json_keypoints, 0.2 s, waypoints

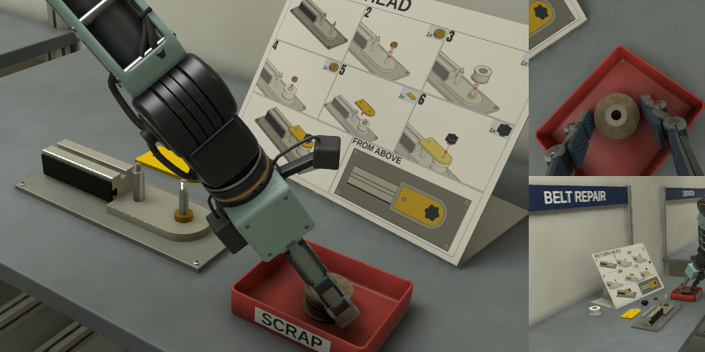R 464 -272 33, 47 -30 -83, -54 -84 0, 64. Camera -69 -547 504, 72 49 -49, 58 -81 5
{"arm": {"points": [407.8, -236.8, 133.1, 486.3, -236.9, 33.2, 441.4, -307.5, 33.0]}}

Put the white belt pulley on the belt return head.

{"arm": {"points": [407.9, -236.2, 154.8, 486.6, -236.4, 55.0, 441.7, -306.9, 54.8]}}
